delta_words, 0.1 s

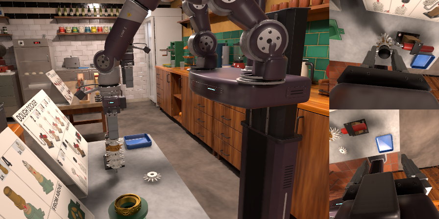R -158 143 989, 0 100 -1, -29 1 96, 94. L -171 260 718, 0 100 0, -24 0 97, 44. Base. Camera 420, -1 26 97, 100 3 0

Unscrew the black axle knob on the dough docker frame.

R right 0 L right 0 close 26 B500500500
